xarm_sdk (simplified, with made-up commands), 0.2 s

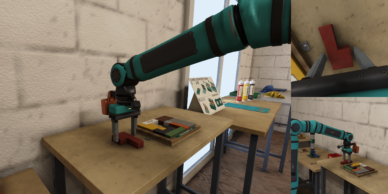R 625 -4 881, 0 0 -100, 9 100 0, 72. Camera 187 400 1132, 64 -75 -17, -76 -65 3
arm.set_servo_cartesian([624.6, -3.9, 880.6, -180.0, 0.2, 174.6])
arm.set_gripper_position(556)

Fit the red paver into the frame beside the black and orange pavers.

arm.set_servo_cartesian([624.7, -3.9, 880.6, -180.0, 0.2, 174.6])
arm.set_gripper_position(214)
